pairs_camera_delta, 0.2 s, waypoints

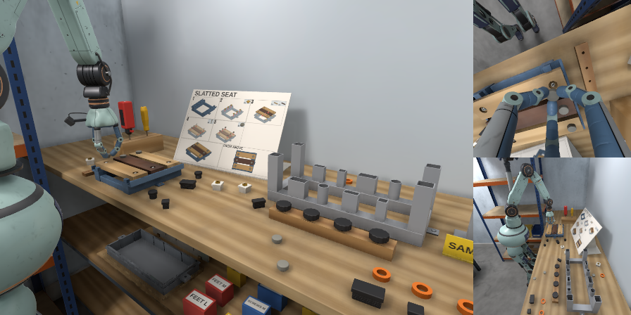R -428 -16 951, 2 95 30, 1 -30 95, 15, tips 0 -14 146, 15 8 146, -14 8 146. Base. Camera 354, -2 -95 -30

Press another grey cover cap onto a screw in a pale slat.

position x=-4 y=+10 z=+1 grip=-14 thumb thumb_x=+0 thumb_y=+9 thumb_z=-4 index index_x=-10 index_y=-6 index_z=-5 middle middle_x=+10 middle_y=-6 middle_z=-6 | base forward=+0 left=+0 turn_left=+0.0
